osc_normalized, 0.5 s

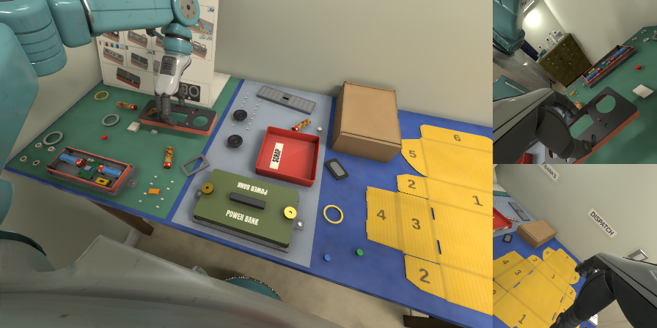R 314 -453 313, 0 0 -100, 100 0 0, 96, tips 15 -12 123, 21 106 124, 4 106 125. L 497 329 90, 1 3 -100, 99 10 1, 56, tips 14 -15 124, 24 -84 125, 7 -87 125. Base. Head 18 57. Camera 157 22 470, 52 17 -84, 31 -95 0

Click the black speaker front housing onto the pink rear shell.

[0.000, 0.000, 0.000, 0.000, 0.000, 0.000, -1.00, 0.000, 0.000, 0.000, 0.000, 0.000, 0.000, 0.000, 0.000, 0.000, -0.097, 0.091, 0.045, -0.019, -0.008, 0.553, 0.14, 0.000, 0.000, 0.000, 0.000, 0.000, 0.000, 0.000, 0.000, 0.000, 0.000, 0.000, 0.000, 0.000, 0.000]
